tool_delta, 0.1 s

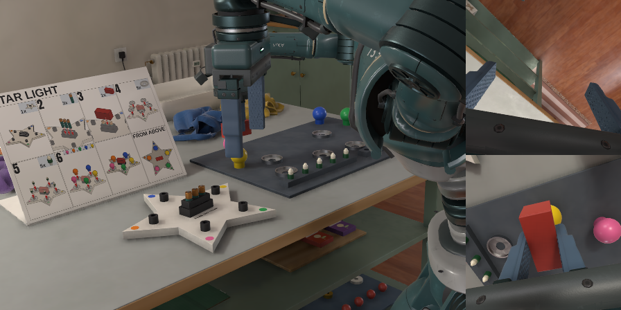R -15 442 1538, 2 100 -5, -59 5 81, 30. L 5 233 777, 0 100 0, -26 0 -97, 110. Base. Camera 562, -2 32 95, 100 5 0

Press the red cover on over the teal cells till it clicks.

R547466503502501495470 L500500500 B500500500
